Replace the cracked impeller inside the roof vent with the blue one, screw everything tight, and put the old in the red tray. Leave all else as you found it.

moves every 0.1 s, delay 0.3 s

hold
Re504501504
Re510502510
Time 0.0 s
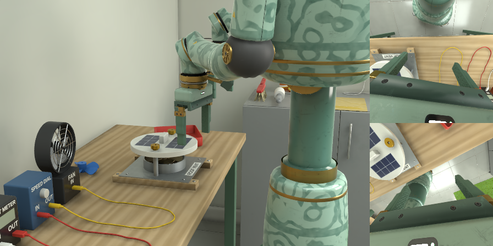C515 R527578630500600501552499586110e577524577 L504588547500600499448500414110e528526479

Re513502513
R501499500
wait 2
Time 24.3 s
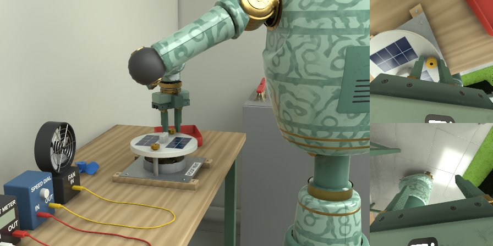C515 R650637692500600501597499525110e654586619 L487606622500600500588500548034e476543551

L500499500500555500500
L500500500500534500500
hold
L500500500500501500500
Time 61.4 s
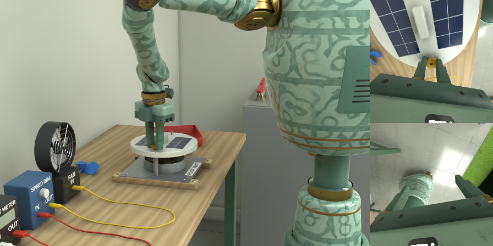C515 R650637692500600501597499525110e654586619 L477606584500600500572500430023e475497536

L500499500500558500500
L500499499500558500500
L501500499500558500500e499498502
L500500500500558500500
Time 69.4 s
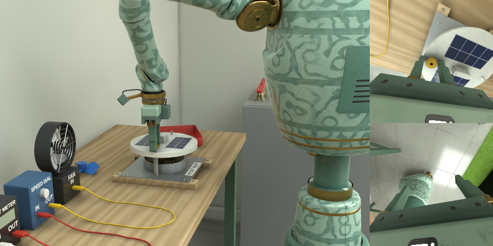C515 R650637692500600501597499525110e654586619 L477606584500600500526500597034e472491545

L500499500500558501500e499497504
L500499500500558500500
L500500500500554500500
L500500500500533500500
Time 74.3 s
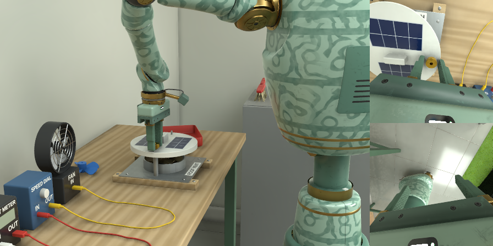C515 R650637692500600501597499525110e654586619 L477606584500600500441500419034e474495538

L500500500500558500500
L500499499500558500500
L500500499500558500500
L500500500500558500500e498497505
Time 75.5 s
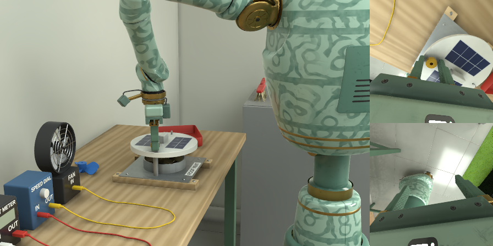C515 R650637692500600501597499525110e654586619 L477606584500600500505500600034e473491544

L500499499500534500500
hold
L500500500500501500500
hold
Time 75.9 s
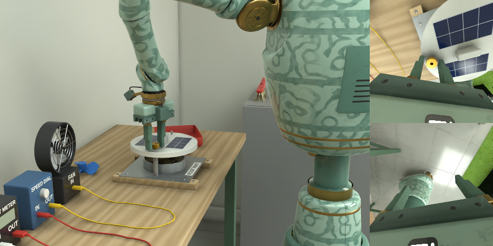C515 R650637692500600501597499525110e654586619 L477606584499600500576501565034e472490546

L501500500500496500466
L501499500500475500500e501502496
L500499500500453500500
L500499500500444500500e502503493
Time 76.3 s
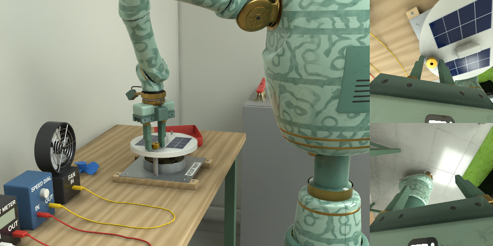C515 R650637692500600501597499525110e654586619 L476606584500600500578500562034e472489547

L500499500500442500500
L500499500500441500500
L500499500500441500500e502503493
L500498500500442500500
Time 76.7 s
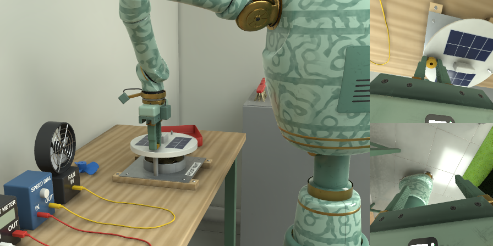C515 R650637692500600501597499525110e654586619 L477606584500600500521500598023e472491545

L500498500500442500500
L500498500500441500500e503503493
L500498500500442500500
L500498500500442500500
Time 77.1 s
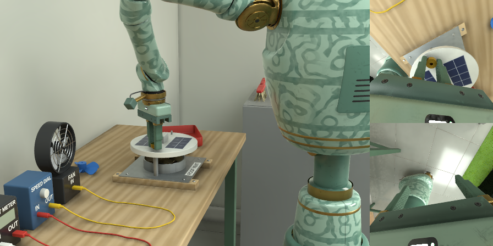C515 R650637692500600501597499525110e654586619 L477606584500600500437500578023e473492542

L500498500500441500500
L500497500500441500500e503502494
L500497500500442500500
L500497500500442500500
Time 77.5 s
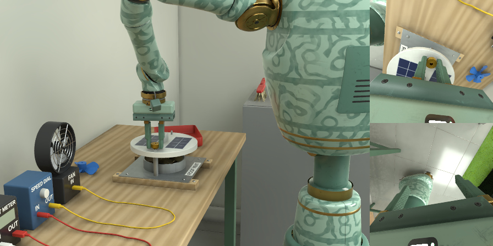C515 R650637692500600501597499525110e654586619 L477606584500600500400500500023e474493540

L500497500500442500500e503503493
L500497500500441500500
L500498500500441500500
L500499500500442500500e502503496
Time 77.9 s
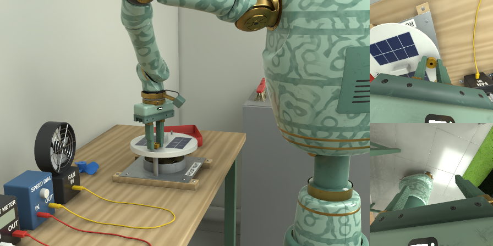C515 R650637692500600501597499525110e654586619 L477606584500600500437500422023e474494539

L500499500500442500500
L500499500501442500500
L500499500501446500500e502502496
L500499500500466500500
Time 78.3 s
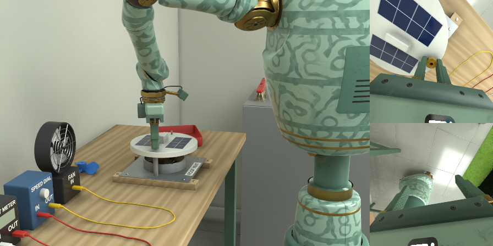C515 R650638692500600501597499525110e654586619 L477605584500600500521500402023e475496537

hold
L500500500500498500500
hold
hold
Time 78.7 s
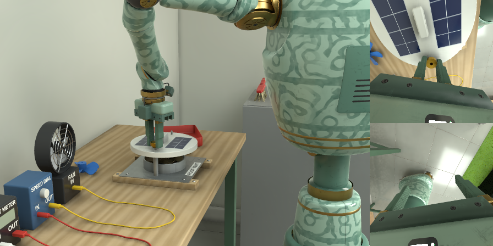C515 R650637692500600501597499525110e654586619 L477605584500600500575500434023e476496535

L500497500
L500494499500502500500
L500491499500510500500
L497488497500520500500e506493494
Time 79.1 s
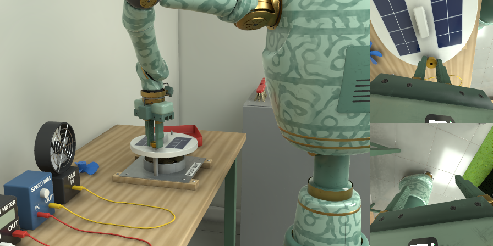C515 R650637692500600501597499525110e654586619 L477605584500600500575500434023e476496535

L489488490500536500500e509490491
L480490483500549500500e511488489
L474495478500554500500e510491490
L472501476500556500500e507495492
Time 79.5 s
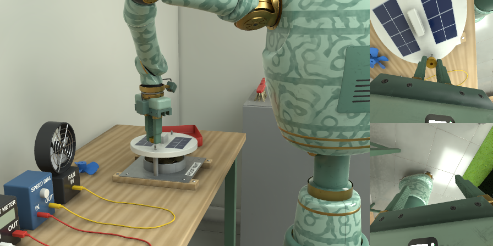C515 R650637692500600501597499525110e654586619 L474600582500600500550500414023e479493532

L473506476500556501500e504500495
L475510478500556501500e501506497
L482519484500557500500e495513502
L489529491500556500500e489519508
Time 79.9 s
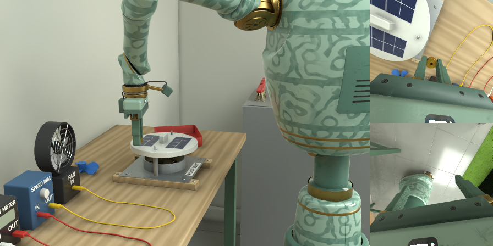C515 R650637692500600501597499525110e654586619 L464600573500600500480500402023e482490529

L493535494500556501500e487522511
L496536496500555501500e486521515
L498536498500545501500e484520521
L499534499500533501500e483517526
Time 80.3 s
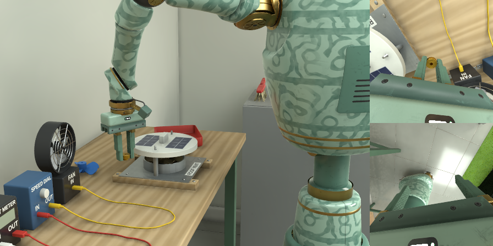C515 R650637692500600501597499525110e654586619 L457612567500600500409500460023e478498531

L499528500500518501500e485515526
L500522500e488512524
L501515499e492508518
L501509499e495505513
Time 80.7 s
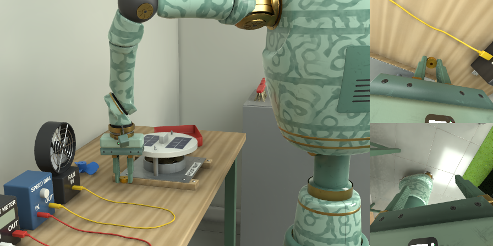C515 R650637692500600501597499525110e654586619 L456627566500600500400499510023e471506542

L500504500
hold
L500500500500500500500
hold
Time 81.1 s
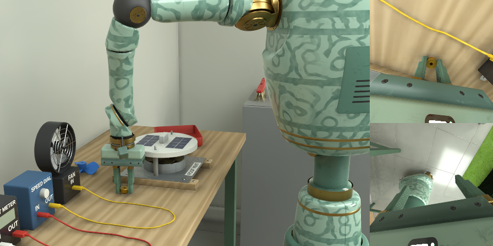C515 R650637692500600501597499525110e654586619 L456632566499600500401499510023e469508547

L500500500500500500517
hold
hold
hold
L500498500
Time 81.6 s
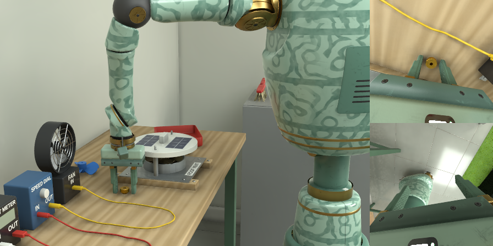C515 R650637692500600501597499525110e654586619 L456632566499600500401499510040e469508548

L500487500
L501472501e508481483
L504459504500501500500
L507452507500503499500
L512452516500504499500
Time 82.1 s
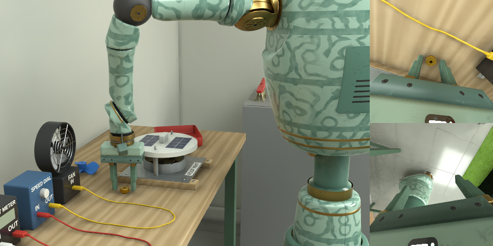C515 R650637692501600501597499525110e654586619 L456628566499600500401499510040e469507546

L518457524500504500500
L523466533500504500500
L528474539500504499500e500497501
L531483542500504499500e494507507
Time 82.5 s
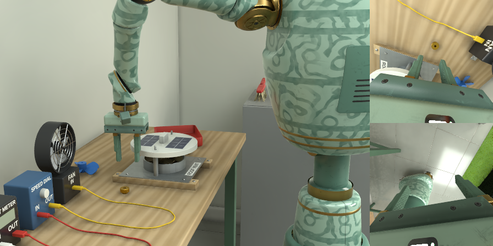C515 R650637692500600501597499525110e654586619 L460608572500600500401499514040e476494536

L531490543500504500500
L530496541500504500500
L527502537500504499500
L518512525500504500500
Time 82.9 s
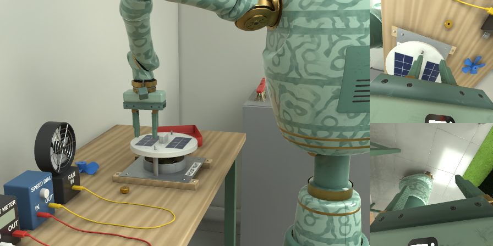C515 R650637692500600501597499525110e654586619 L472598588499600500402499520040e476492536

L509520512501503500500
L504520504501502500500
L501515501
L500508500
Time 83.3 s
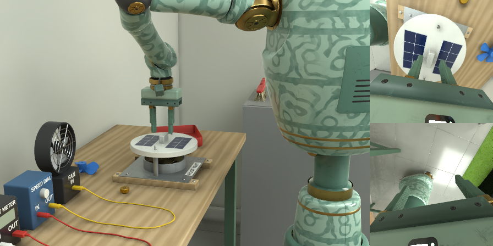C515 R650637692500600501597499525110e654586619 L482601602499600500403499526040e470500546

hold
hold
hold
L500500500500500500460
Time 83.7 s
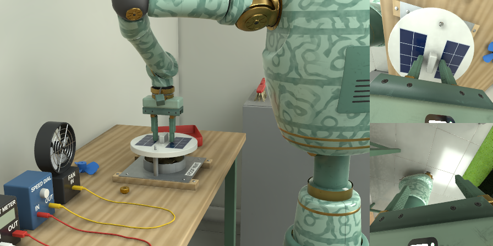C515 R650637692500600501597499525110e654586619 L482607603499600500404499527040e468504550

hold
hold
hold
L500495499
L500489499
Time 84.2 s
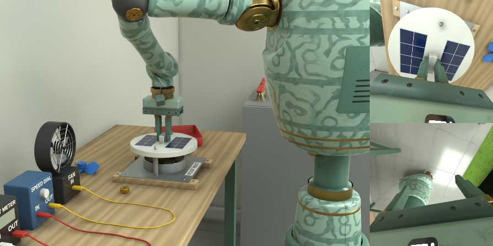C515 R650637692500600501597499525110e654586619 L482607603499600500404499527015e468504551

L501484500500500499500
L501482500
L498481502
L496479507
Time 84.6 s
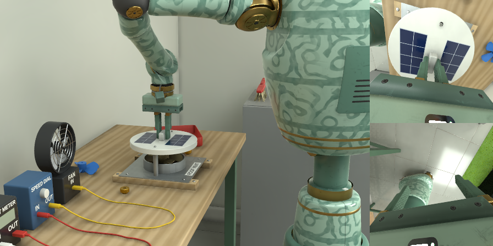C515 R650637692500600501597499525110e654586619 L482604603500600500404500527015e468502549

L490482516
L481488529
L475495539
L472501544
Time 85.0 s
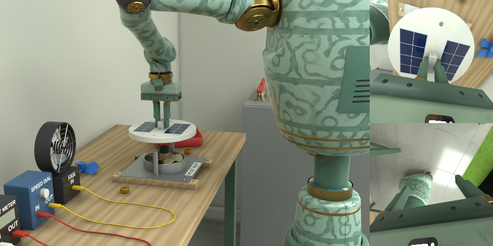C515 R650637692500600501597499525110e654586619 L480595606500600500404500527015e470499547

L471505545500500501500
L471507544
L472509544
L472511544
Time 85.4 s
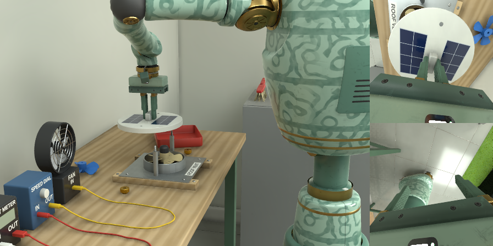C515 R650637692500600501597499525110e654586619 L469594622501600500404501527015e466506555

L472515543e501523541
L472519542e504521544
L474524539
L477531535
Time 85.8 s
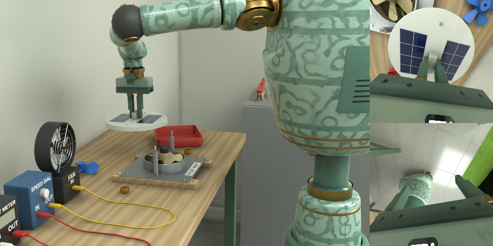C515 R650637692501600501597499525110e654586619 L457599641501600499404501527015e464518572

L481535529
L486539520
L491536511
L496528504
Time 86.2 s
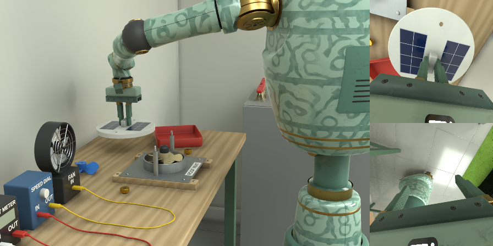C515 R650637692500600501597499525110e654586619 L446611658502600499404502527015e468529592

L498519501
L499513500
L499507499
L500502499
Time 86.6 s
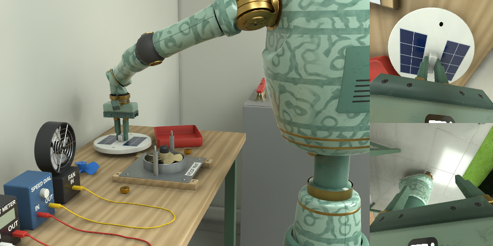C515 R650637692500600501597499525110e654586619 L443625662501600500404501527015e475539605

hold
L500500499
hold
L500501499500500500525
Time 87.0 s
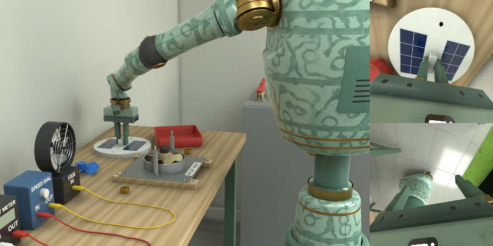C515 R650637692500600501597499525110e654586619 L443628662500600500404500527015e477541607

hold
hold
hold
L500493500
L500482500
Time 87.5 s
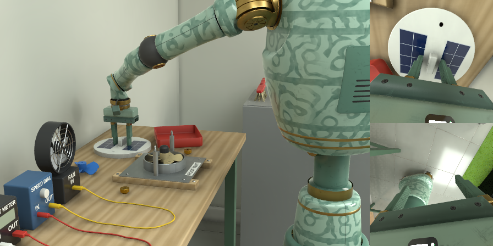C515 R650637692500600501597499525110e654586619 L443628662500600500404500527040e477541607

L503475495500512500500
L509475486500534500500
L516478475500548500500e481479461
L523482465500552500500
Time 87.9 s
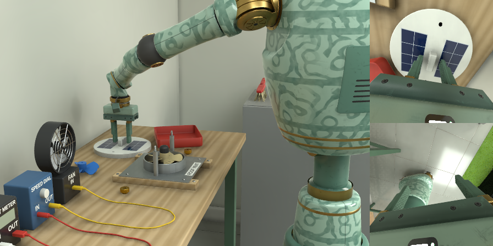C515 R650637692500600501597499525110e654586619 L443625662500600500404500527040e475539605

L527486459499553499500
L528489457499554499500
L529490457500554499500
L529491456500553499500
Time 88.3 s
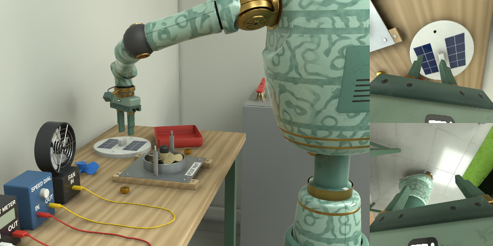C515 R650637692500600501597499525110e654586619 L449615652499600501438499579040e468530588

L529493456499553499500
L529494456499553499500
L528494457500553499500
L528494456500554499500
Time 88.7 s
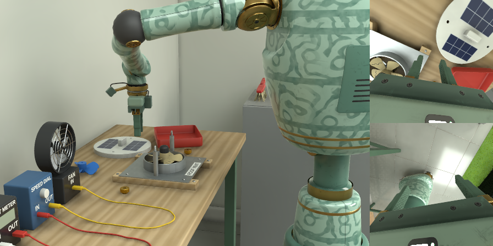C515 R650637692500600501597500525110e654586619 L463610631499600501524500597040e464518567

L527496458499554499500
L525498464500553500500e505482482
L518505473500552500500e504493489
L510514485500552499500
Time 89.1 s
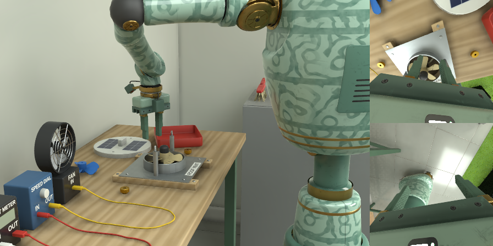C515 R650637692500600501597499525110e654586619 L474608615499600500582500557040e465508558

L504518494499540499500
L501516499500518500500
L501511499500504500500
hold
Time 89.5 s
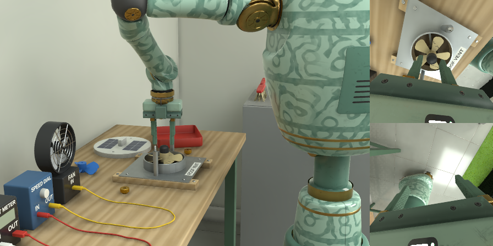C515 R651638692500600501597499525110e654587619 L482610603500600500598500481040e467505554

hold
hold
L499500500500476500460
L499500500500451500500
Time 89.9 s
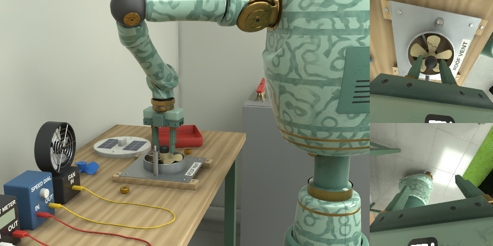C515 R650637692500600501597499525110e654586619 L482615603500600500594500465040e466508556

L500499500500443500500
L500499500499443500500
L500499500499442500500
L499499500500442500500
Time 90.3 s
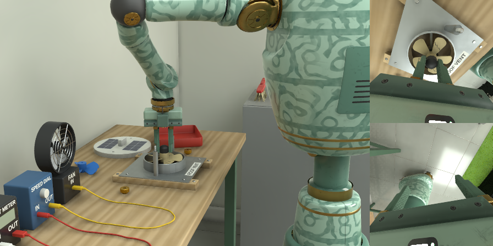C515 R650637692500600501597499525110e654586619 L482615603500600500598500522027e466507556

L499499500500442500500
L499499500500442500500
L499499500500442500500
L499499500500443500500
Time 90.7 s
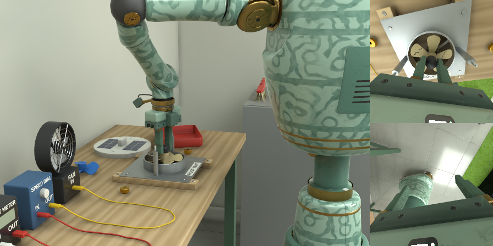C515 R650637692500600501597499525110e654586619 L482615603500600500545500589027e466507556

L499499500499443500500
L499499500499442500500
L499499500499442500500
L499499500499443500500
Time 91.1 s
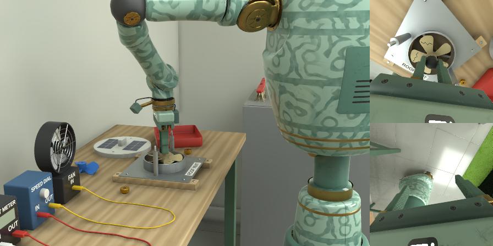C515 R650637692500600501597499525110e654586619 L482615603500600500471500596027e466507556

Re500499500 L499499500499443500500e501502497
L499499500500442499500
L499499500500442499500
L499499500499442499500
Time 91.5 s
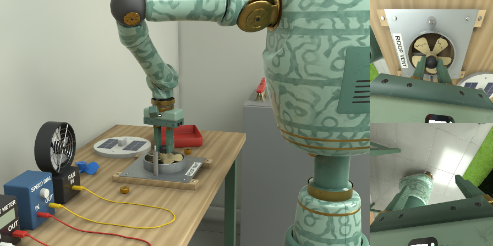C515 R650637692500600501597499525110e654586619 L482615603500600500408499539027e466507556

L500499500499443499500
L500499500500443500500
L500499500500442500500
L500499500500442500500
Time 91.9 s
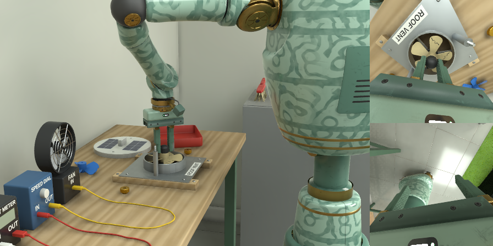C515 R650637692500600501597499525110e654586619 L482615603500600500417500445027e466508556

L500499500500442500500
L500499500500442500500
L500499500500443500500
L500499500500447500500
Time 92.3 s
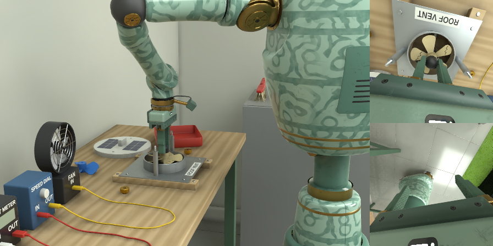C515 R650637692500600501597499525110e654586619 L482615603500600500490500400027e466508555

L500499500500467500500
L500499500500488500500
hold
hold
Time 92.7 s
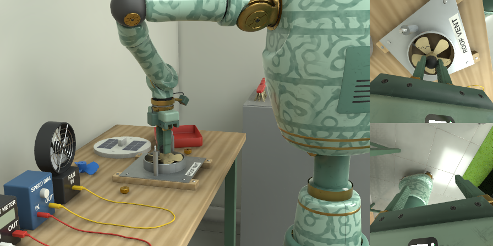C515 R650637692500600501597499525110e654586619 L482615603500600500555500417027e466508555

L500499500500525500510
L500499500500550500500
Re500499500 L500500500500558500500e501502498
L500500500500558500500
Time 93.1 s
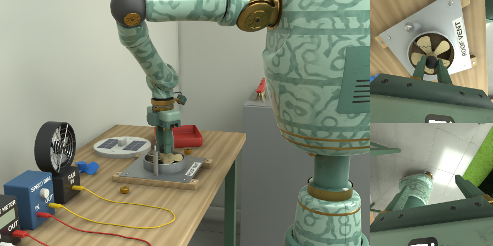C515 R650637692500600501597499525110e654586619 L482615603500600500555500417032e466508555

L500500500500558500500
L501500499500558500500
L501499500500559500500
L500499500500559500500
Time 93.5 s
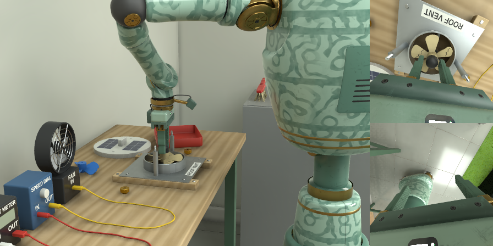C515 R650637692500600501597499525110e654586619 L482615603500600500472500404037e466508555

L500500500500558500500
L500500500500558500500
L500500500500558500500
L500500499500558500500
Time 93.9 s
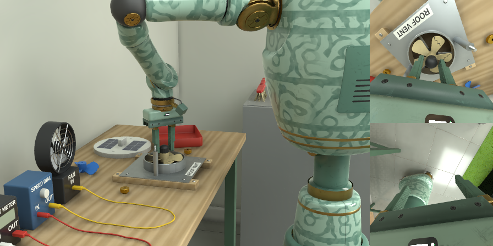C515 R650637692500600501597499525110e654586619 L482615603500600500404500472037e466508556

L500500499500559500500
L500499500501559500500
L500499500501558500500
L500500500500558500500
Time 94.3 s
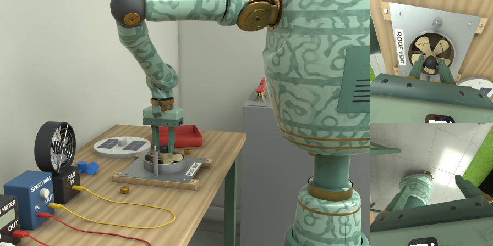C515 R650637692500600501597499525110e654586619 L482615603500600500418500557037e466507556

L500500500500558500500e500503499
L500500499500558500500
L500499500501559500500
L501499500501559500500
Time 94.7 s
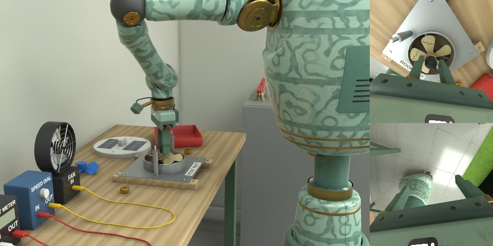C515 R650637692500600501597499525110e654586619 L482615603500600500482500598037e466507556

L500500500500558500500
L500500500500558500500
L500500500501558500500
L500499500501559500500
